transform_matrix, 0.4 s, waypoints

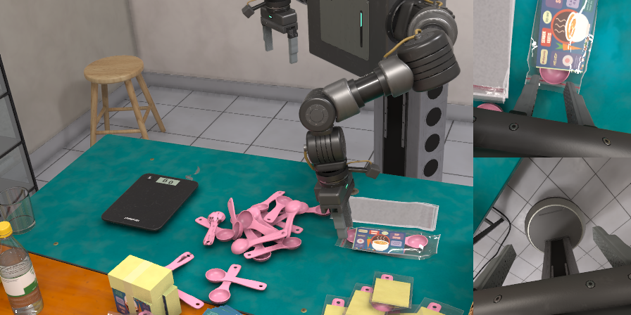R 314 -45 242, 0 0 -100, 0 -100 0, 110. L 497 467 33, -11 14 -98, 79 61 0, 35. Camera 1261 1470 962, -39 -77 -50, -86 50 -9
right matrix: 1.000 0.000 0.001 0.314 0.000 -1.000 0.000 -0.045 0.001 0.000 -1.000 0.242; gripper: 0.110
left matrix: -0.606 0.789 -0.105 0.497 0.776 0.615 0.141 0.467 0.176 0.004 -0.984 0.033; gripper: 0.035

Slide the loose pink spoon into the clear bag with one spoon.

right matrix: 1.000 0.000 0.001 0.314 0.000 -1.000 0.001 -0.045 0.001 -0.001 -1.000 0.242
left matrix: -0.183 0.981 -0.068 0.500 0.955 0.193 0.223 0.456 0.232 -0.024 -0.972 0.041; gripper: 0.022
